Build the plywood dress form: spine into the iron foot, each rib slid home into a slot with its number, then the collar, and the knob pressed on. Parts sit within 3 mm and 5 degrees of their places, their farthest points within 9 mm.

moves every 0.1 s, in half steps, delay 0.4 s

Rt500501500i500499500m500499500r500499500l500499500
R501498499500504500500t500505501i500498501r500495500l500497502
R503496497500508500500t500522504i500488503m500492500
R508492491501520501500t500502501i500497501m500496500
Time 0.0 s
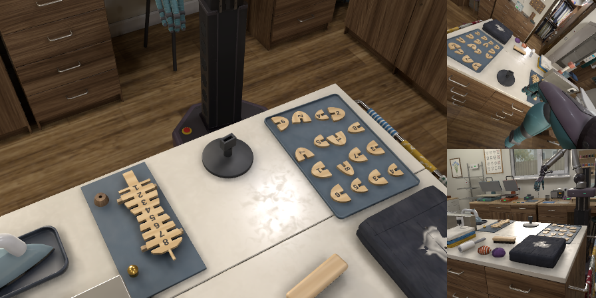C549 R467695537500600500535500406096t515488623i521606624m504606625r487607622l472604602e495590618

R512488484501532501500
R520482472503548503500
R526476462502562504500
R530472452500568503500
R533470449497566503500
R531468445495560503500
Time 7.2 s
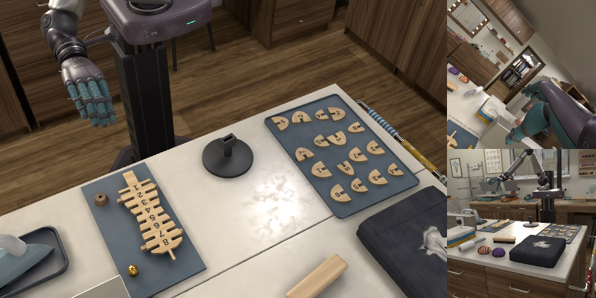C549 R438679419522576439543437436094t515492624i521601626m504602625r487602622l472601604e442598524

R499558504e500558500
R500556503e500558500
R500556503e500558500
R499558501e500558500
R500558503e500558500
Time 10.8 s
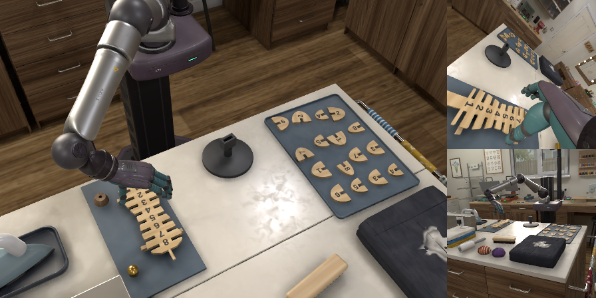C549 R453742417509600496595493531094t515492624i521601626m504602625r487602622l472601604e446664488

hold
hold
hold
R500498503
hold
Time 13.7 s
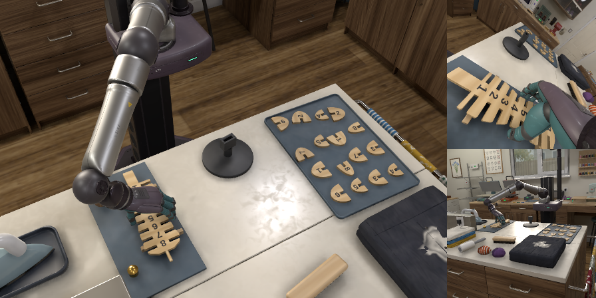C549 R454764417502600501591498542076t515501625i521593626m504591625r488592622l472595607e449681481

Rt500499500i500497500m500495500l500496500
Ri500497500m500495500l500496500
Ri500497500m500499500l500496500
Rt500499500i500496500m500501500l500496500
Rl500496500
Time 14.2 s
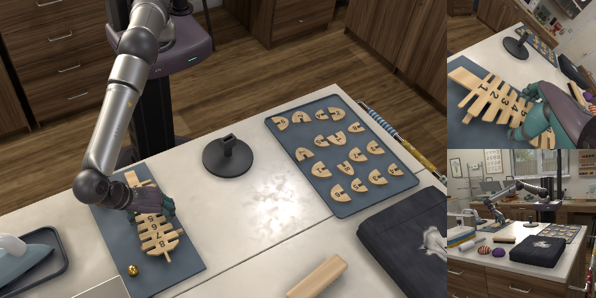C549 R454764417502600501591498542070t515500625i521588626m504583625r487591622l473581609e449681481

Ri500496500l500496500
Ri500496500l500496500
Ri500496500l500495500
Rt500507501m500498500r500499500l500507500
Rt501522501i500492499m500494499r500497500
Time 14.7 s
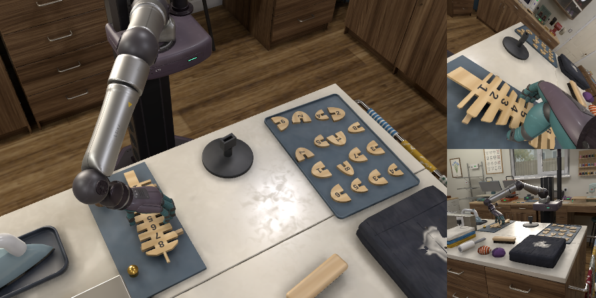C549 R454764417502600501591498542069t515499625i521583626m504582625r488591622l472574609e449681481

Rt501535498i500485497m500491498r500496500
Rt502535497i499482497m500491498r500495500
Ri499480497m500490498r500495500l500499500
Ri499479497
Rr500495500
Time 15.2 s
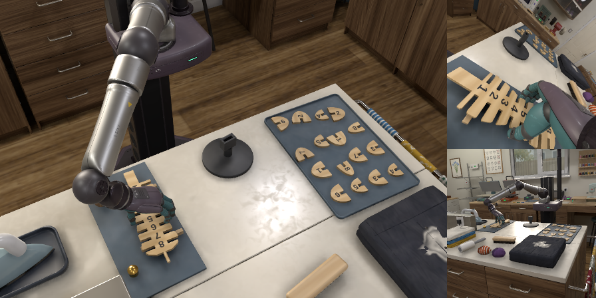C549 R454764417502600501591498542064t515502625i521582626m504581625r488589621l472578610e449681481

hold
hold
R500490503
R500478503t500534496
R503458505499500499500
R508440510494498495500
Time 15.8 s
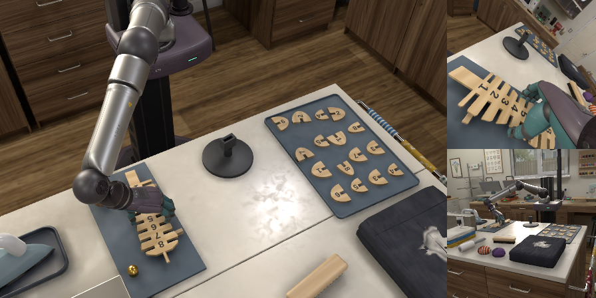C549 R454764417502600501591498542063t516503625i521582625m504580625r487588622l472578609e449681481

R518418519482498487500e501418535
R528400528469496478500
R542382540456496468500
R552370552446496462500t499533496
R563368567438496458500
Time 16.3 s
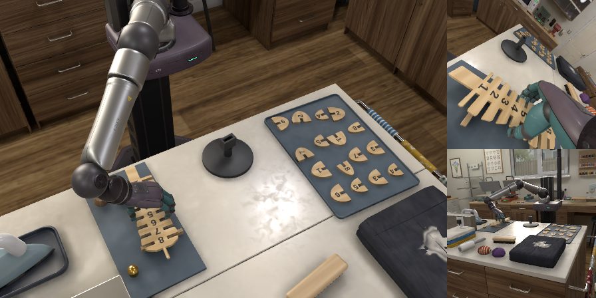C549 R455758417503600500591497542063t516503625i521582625m503580625r487588622l472578609e450678482

R571374580435494458500
R576384592434494457500
R581394602437492457500
R582406609437492457500
R584414616437492457500
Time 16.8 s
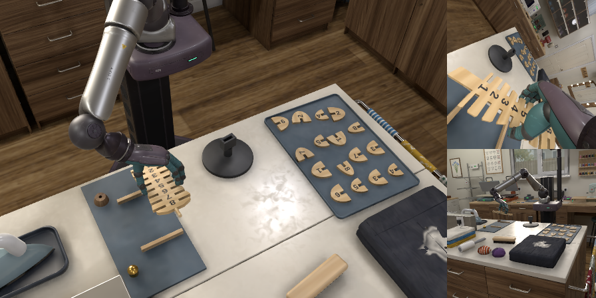C549 R464735424525592469588492546063t515503625i521581625m503580625r487588622l472578609e450652497

R587424621434494457500
R590432624434496457500
R590444624435498458500
R589454623437498460500
R580468612443500465500
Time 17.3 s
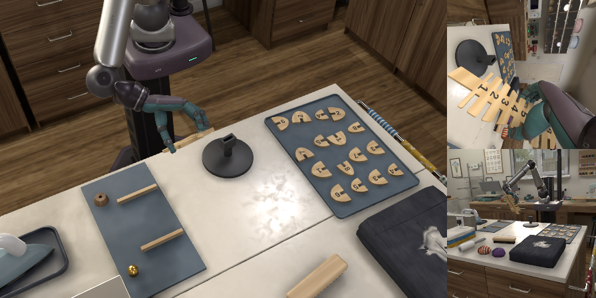C549 R481715442549560437583489555063t515503625i521581625m503580625r487588622l472578609e448632523

R567482595452502470500
R548496570463502478500
R531508546475502486500
hold
R506506511
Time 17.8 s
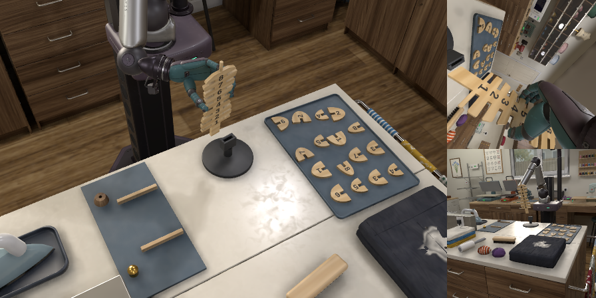C549 R499704464560516422580491560063t515503625i521581625m503580625r487588622l472578609e447625540

hold
hold
hold
hold
R500506503499500501500
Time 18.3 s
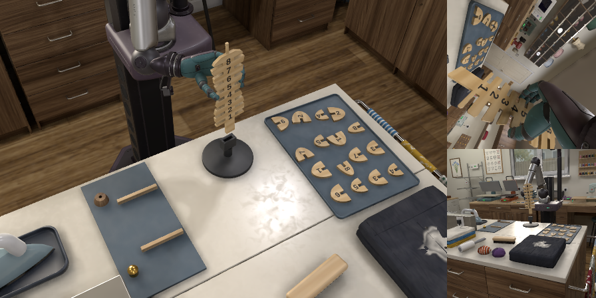C549 R504704471560500420580493560063t515503625i521581625m504580625r487588622l472578609e448625539

R502516504496498504500
R503526505495498506500
R505532507493498507500
R503532505
R502532504496500504500t499534497i500480497
R500530503
R499528501
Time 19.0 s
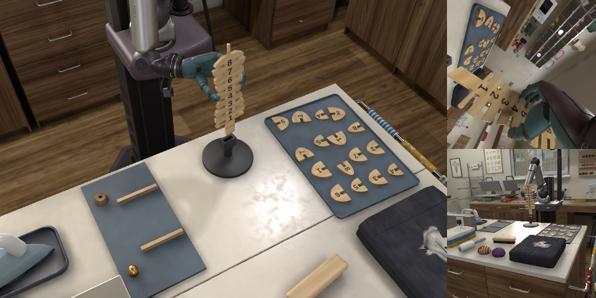C549 R505706472561500420579495561063t515503625i521581625m504580625r487588622l472578609e449626537

R497530503
R496534502
R497536500
R496538499t505533497m503489498
R496536499
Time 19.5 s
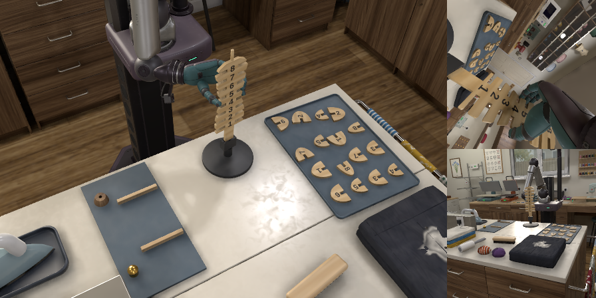C549 R505711472561499421579499561063t513503625i521581625m503580625r487588622l472578609e449628531

R496532499t508533497
R496524499
hold
hold
hold
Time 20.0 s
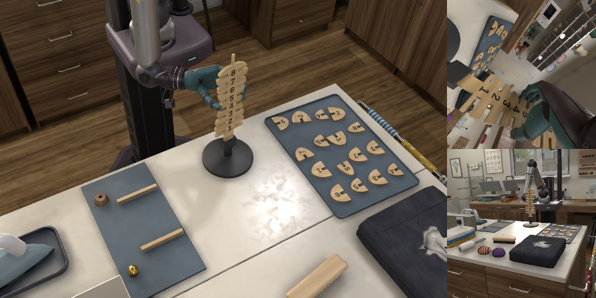C549 R505716473561499421579498561063t510503625i521581626m502581625r487588622l472578609e450631525

R497508500t508533497
R497504500
R497500500
R496496499
hold
hold
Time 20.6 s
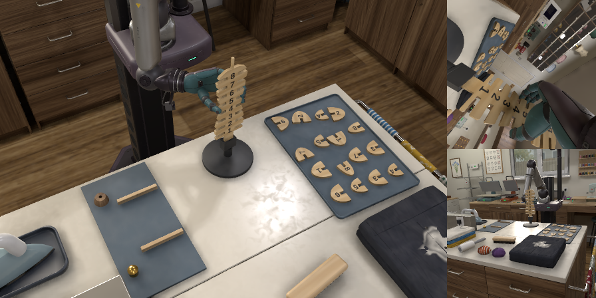C549 R505718473561498421579498561063t512503625i521581626m502581625r487588622l472578609e450632522

R497500500
hold
hold
Rt505531498i498486498m501492498r499496500
Rt503514502i499502499m501501499r499499500l500501500
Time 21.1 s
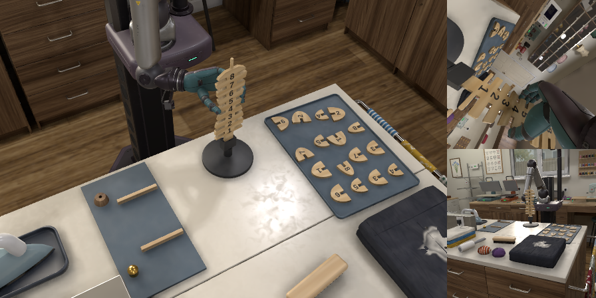C549 R505717472561499421579499561063t515503625i522581626m503580625r488587622l472578609e450631524

Rt503491500i499521496m501521497r499512498l499510498
Rt502470489i500541486m501539489r499526493l499522494
Rt500464484i500542483m500539487r500535486l496536483
Rt497473484r501526488l497534479
Rt498488490i500510493m500511494r501514493l500520485
Rm500507495r500508495l501508491
Rt500498497l500504495
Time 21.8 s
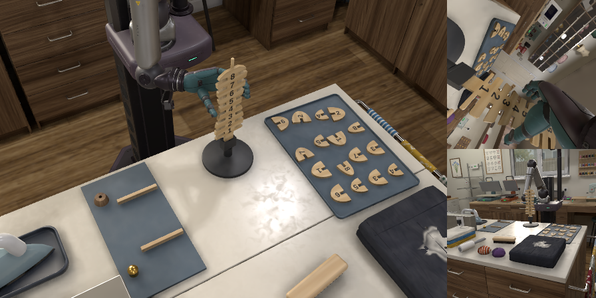C549 R505718472561500421579499561096t518483621i521612617m504610619r487607617l471595606e450631524

R495498506
R489498515r500501499
R475498534
R458500556
R443498570500498500500t500507507i500488510m500488510r500488510l503489511
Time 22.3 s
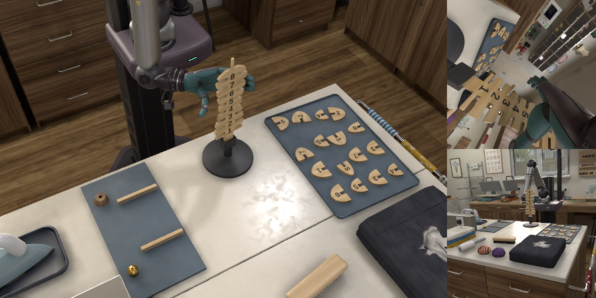C549 R505718472561500421579499561096t515464607i521629607m504630608r487630605l470623586e450631524

R435496573500496503500t500512510
R433486550500490506500i500488509m500488509r500488509l502488510
R436476515502482513500t500508505i500488508m500488508r500487508l500490507
R435462468504472520500t500505503i500488507m500488507r500488507l499494504
R431450422503466527500t500504502i500494503m500495503r500495503
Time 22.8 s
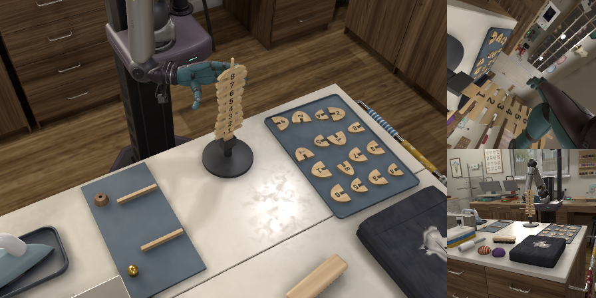C549 R499718480561500421579499561096t515468610i521623613m504624614r487625610l471617592e448630527

R423442388503468530500t500504502i500496502m500496502r500496502
R416436369503476527500t500506503r500498501
R411440375503494521500t500504503i501500500m500499500
R408450399502516510500t500505501i500495502m500496501
R407464433500536500500t500501500i500499500m500499500
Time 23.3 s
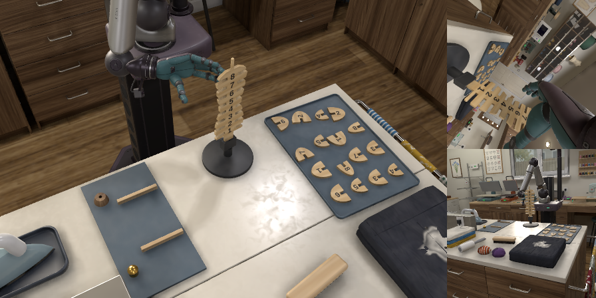C549 R487712479572507431569506572096t515480619i521608623m504609624r487609620l473602604e445627535

R408476468497554489500t500505502
R412488496495566482500t500516504i500494501m500498500
R419498519490574478500t500502501i500503499m500501500
R428504532489574477500t500496499
R440508537489566479500
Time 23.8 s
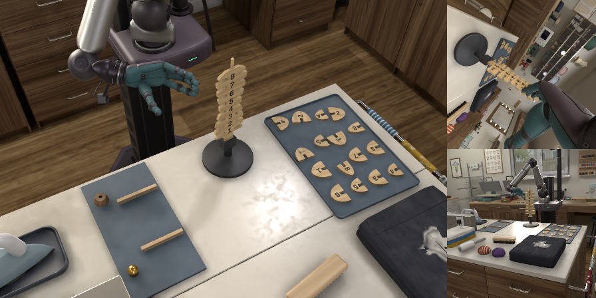C549 R470703458569516429570511570096t515486621i521604625m504605625r487607621l472602604e443628532

R454510534491554484500
R467508527492538488500
R480506520495526493500
R488502511
R495500506499506499500
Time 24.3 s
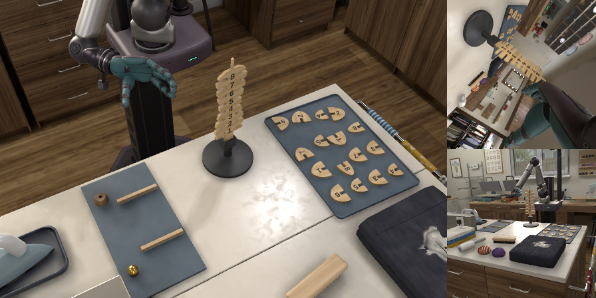C549 R454702461532504405595502532096t515488623i521604625m504606625r487607621l472602604e442625541

hold
hold
R500500500
hold
hold
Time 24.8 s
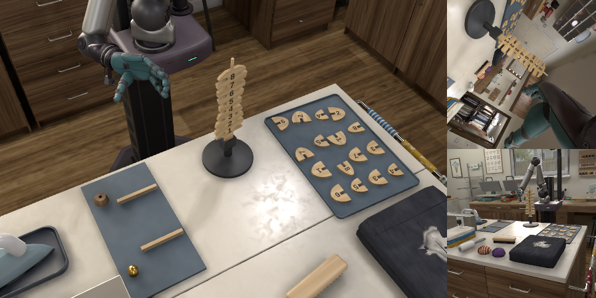C549 R451703463518500402598499518096t515487623i521604625m504606625r487607621l472602604e442624544

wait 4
B500503500
B501509500
B502518500
B502526499
B503534499
B504541499
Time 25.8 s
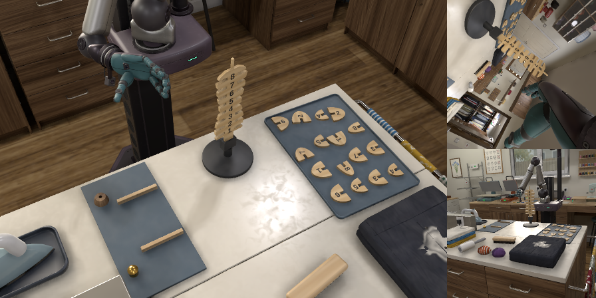C549 R451703463518500402598499518096t515487623i521604625m504606625r487607621l472602603e442624544

B505547499
B505553499
B505559499
B505564499
B506567498
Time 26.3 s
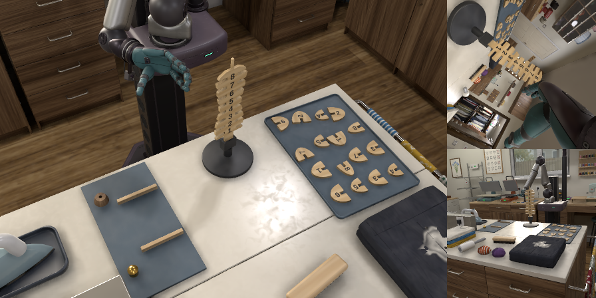C549 R466703470518500402598499518096t515487623i521604625m504606625r487607621l472603603e455624550

B506570498
B507572498
B507574499
B507574499
B506573498
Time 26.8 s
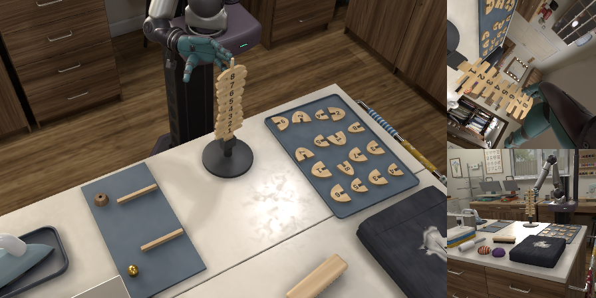C549 R495703483517500402598499517096t515487623i521604625m504606625r487607621l472603603e483624562

B506572498
B506570498
B507567499
B506563499
B506558499
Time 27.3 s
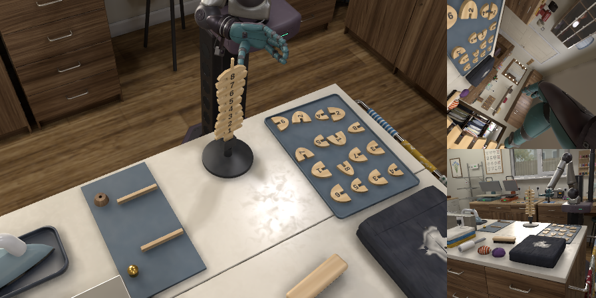C549 R530703499517500401599499517096t515487623i521604625m504606625r487607621l472603603e518624578

B505552498
B504546499
B503539499
B503532500
B502525499
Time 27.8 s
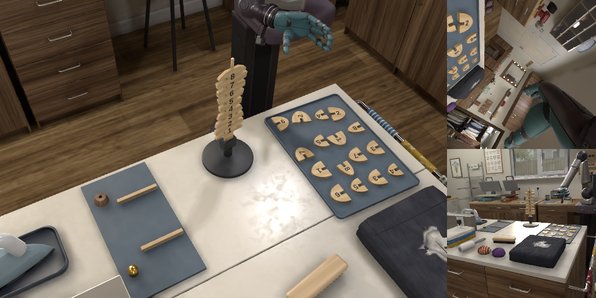C549 R560703512516499401599499516096t515487623i521604625m504606625r487607621l472603603e550624591

B501517500
B501508500
hold
hold
hold
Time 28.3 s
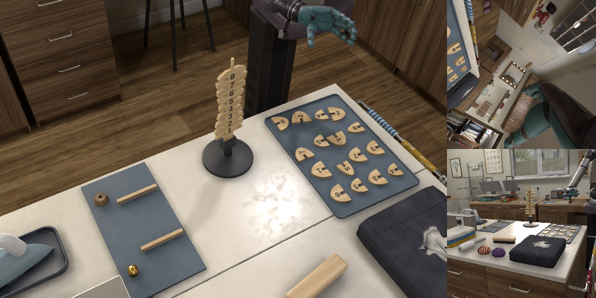C549 R575703518516500401599499516096t515487623i521604625m504606625r487607621l472603603e567624599

hold
hold
hold
hold
hold
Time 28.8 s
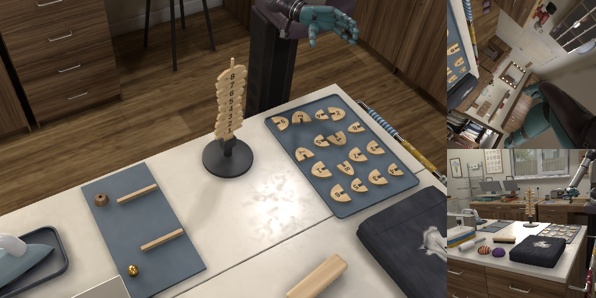C549 R576703519516500401599499516096t515487623i521604625m504606625r487607621l472603603e569624599

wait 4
R497504495503504500500
R496508486505510497500
R496518472510522495500
R495528458515536492500
R494538441521550489500
R493546430525562487500
R493552427526570483500
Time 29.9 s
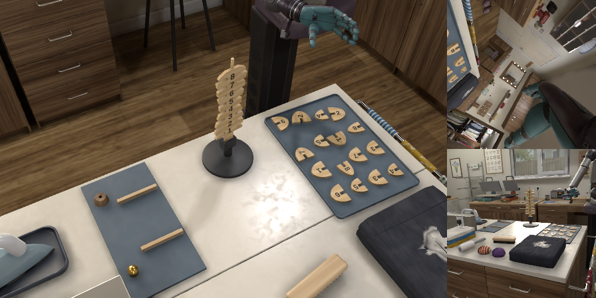C549 R576703518514501401599499514096t515487623i521604625m504606625r487607621l472603603e569624599

R495556428526576483500
R496558432525578482500
R498558436522580482500
R500560441520580480500
R501558445517582481500
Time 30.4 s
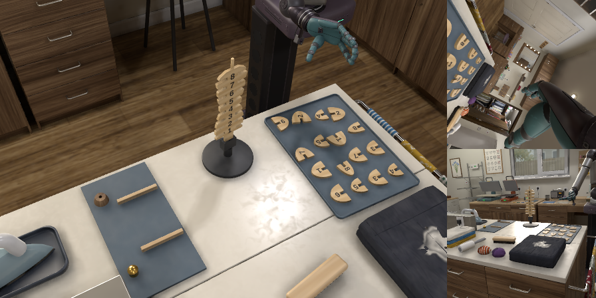C549 R574710507484512402598492483096t515487623i521604625m504606625r487607621l472603603e572625598

R503558449515582481500
R505558453513582482500
R506558457510582482500
R506556460510584482500
R506556463509584484500e559564419
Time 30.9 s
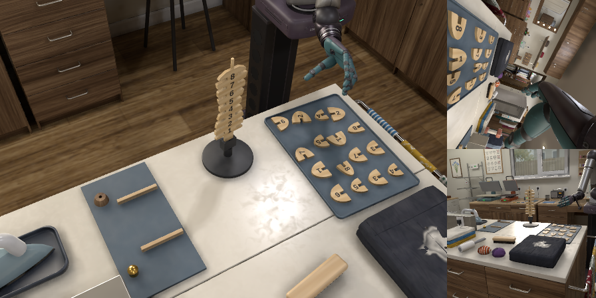C549 R571722494440529425575487435096t515487623i521604625m504606625r487607621l472603603e580628588

R504554466509584484500
R504556469506582484500
R503556473506582484500
R504556477506582484500
R503556481506584484500
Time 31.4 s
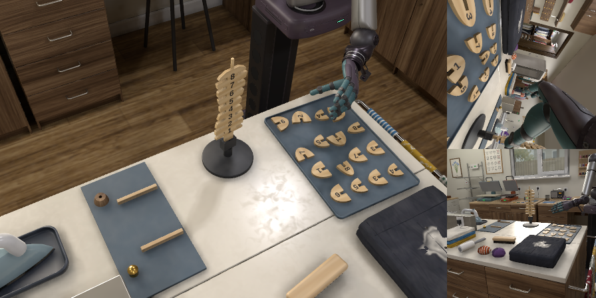C549 R571732487416541463534486407096t515487623i521604625m504606625r487607621l472603603e594637574

R502556486506584484500
R504558490503584484500
R503558494503582484500
R503556497502580486500
R503554500504572487500
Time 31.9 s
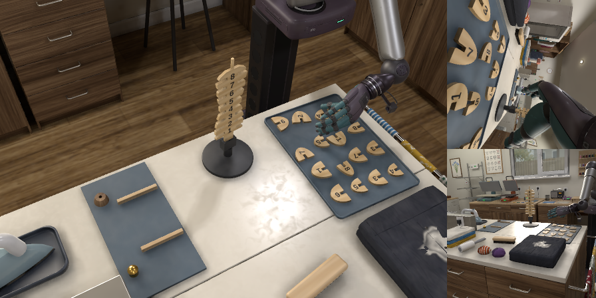C549 R571743483416551518474489404096t515487623i521604625m504606625r487607621l472603603e599652558

R503548503502562489500
R503542505502546491500
R503532508500530494500
R502520507500518497500
hold
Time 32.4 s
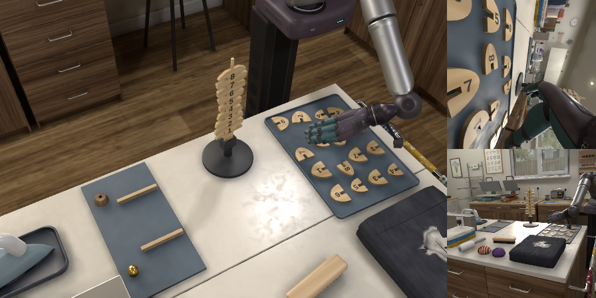C549 R573755483442557558428496431096t515487623i521604625m504606625r487607621l472603603e598674543

hold
R499500501
hold
hold
hold
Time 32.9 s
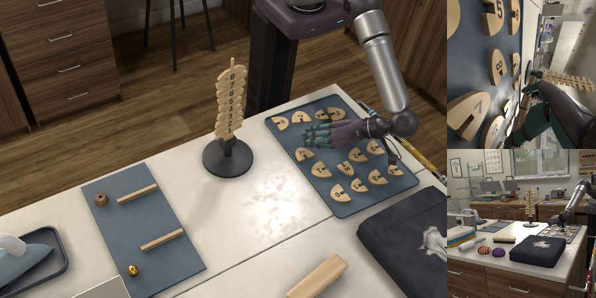C549 R575761484458558570414500449096t515487623i521604625m504606625r487607621l472603603e596685538

hold
hold
R497500500
hold
hold
R499498501
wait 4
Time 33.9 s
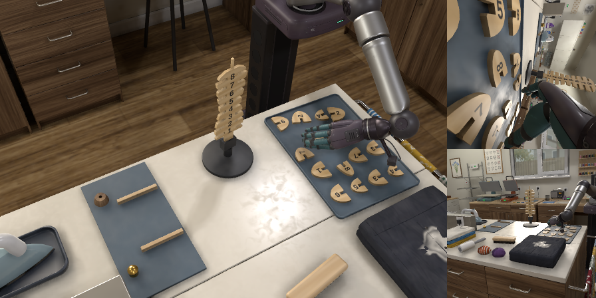C549 R574761484459558570414500449096t515487623i521604625m504606625r487607621l472603603e596686538

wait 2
Rm500499500
Ri499502499m500487501r500494501l500501500
Ri497502499m500457488r500468498l501483506
Ri495502499m502443464r502439474l505452500
Rm502459455r503445449l507439474
Rm502482467r504472454l505459455
Rl503486461
Rm500498493l500500481
Rm500500496r500500495l501501493
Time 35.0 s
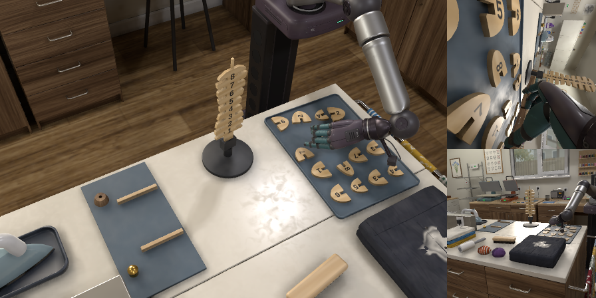C549 R574761484459558570414500449076t515487623i517605624m505552600r487554607l474566607e596686538

Rt499517502i499490502
Rt499518502i499489502
Rt500515501i500486501
Rt500511500i500489500
Rt500512500i500490500
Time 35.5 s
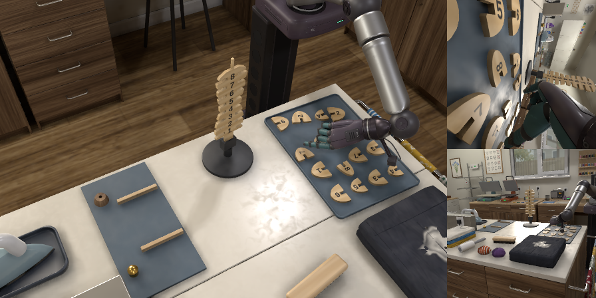C549 R574761484459558570414500449071t515488623i516605624m506543575r490540568l479539560e596686538

Rt500513500i500490500
Rt500511500i500490500
Rt500509500i500489500
Rt500508500i500488500
Rt500510500i500487500
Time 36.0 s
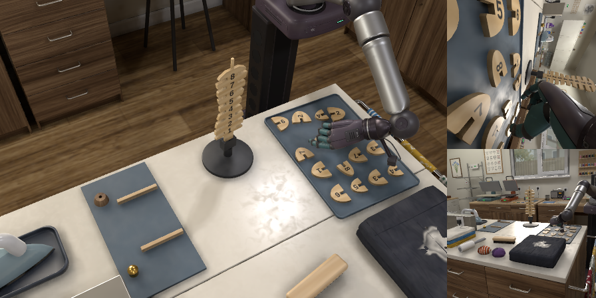C549 R574761484459558570414500449036t515513625i515584626m506543574r490540567l479539559e596686538

Rt501506498i501491498m500500499r500500499
Rt500503499i500495499m500501500
Rt501507498i501491498m500500499
Rt502518495i503481494m500500497r500500497l500500498
Rt500499501i500501501m500500501r500501500l500499500
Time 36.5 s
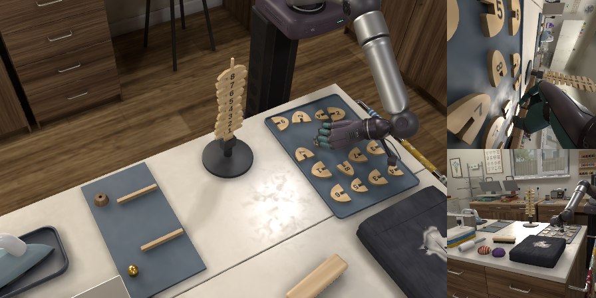C549 R574761484459558570414500449012t515528625i515566626m506543574r490540567l479539559e596686538

Rt500502500i500499500m500500501r500501500l500499500
Rt499492503i498509503m500500502r500500501l500500501
hold
hold
hold
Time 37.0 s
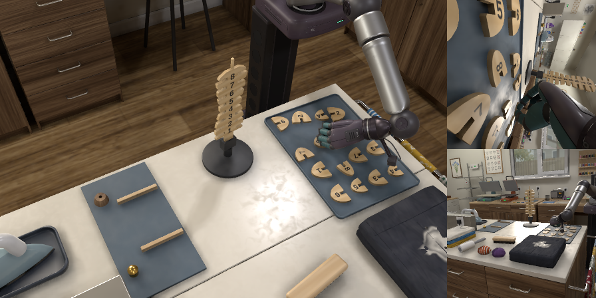C549 R574761484459558570414500449000t516537623i517556624m506544573r490540565l479539559e596686538

R500506503
R499514504
R499524504
R496528504
R489524503
R480516501
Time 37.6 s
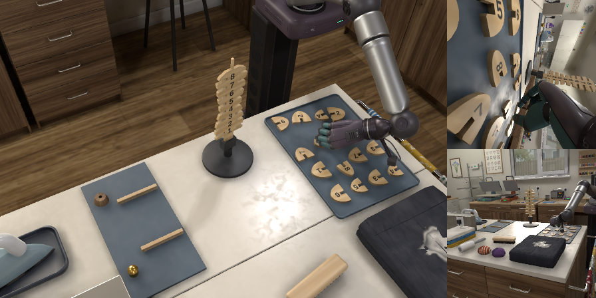C549 R574761484459558570414500449006t515531625i516561626m506544574r490540566l479539559e596686538

R473506497
R469502496
R471490496
R477480498t502501499i500501500
R484472499i499502500
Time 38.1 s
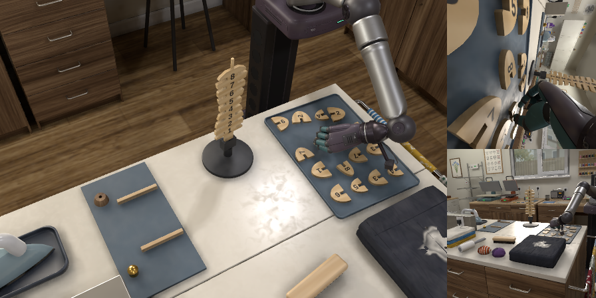C549 R573766484459558570414500449007t514531625i516561626m506544574r490540566l479539559e595688537

R492470500i499501500
R496478502
R499486501
hold
hold
